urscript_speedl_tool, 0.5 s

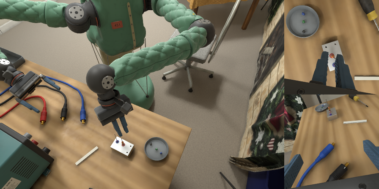R -408 574 436, 82 42 -40, -47 8 -88, 110. L -90 573 285, 20 92 -34, -84 -2 -54, 14. Camera 704, -3 79 61, 100 4 0

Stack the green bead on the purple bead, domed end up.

speedl(in_tool([0.000, 0.000, 0.000, 0.00, 0.00, 0.00]), a=5) # right
rq_move(0) # right
speedl(in_tool([0.051, -0.090, 0.083, 0.04, -0.66, -0.24]), a=5) # left
rq_move(223) # left
